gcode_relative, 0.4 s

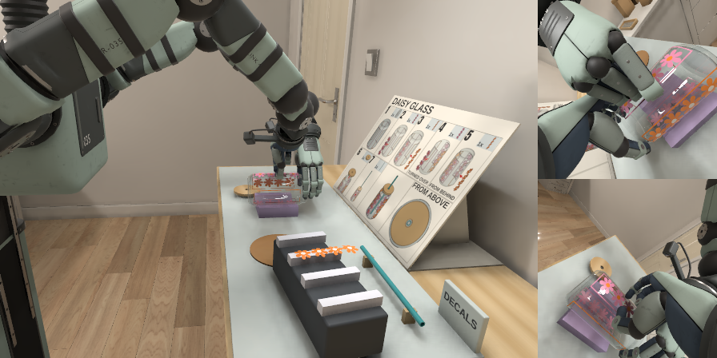R 493 84 95, 1 11 -99, 7 99 11, 9, tips 14 24 90, 15 54 91, 5 38 54, -8 36 48. L 556 84 64, 0 5 -100, 1 100 5, 60, tips 12 -4 104, 17 -78 105, 4 -75 105, -10 -72 102. Base. Camera 342 -687 356, 16 93 -32, 99 -16 3

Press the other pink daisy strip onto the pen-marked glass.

T1 G91 G1 X0.1 Y-0.1 Z2.1 A0.0 B0.0 C0.0 S0.0
T2 G91 G1 X0.0 Y0.0 Z0.0 A0.0 B0.0 C0.0 S44.8
T2 M100 (index) 0.4 -0.9 -0.1
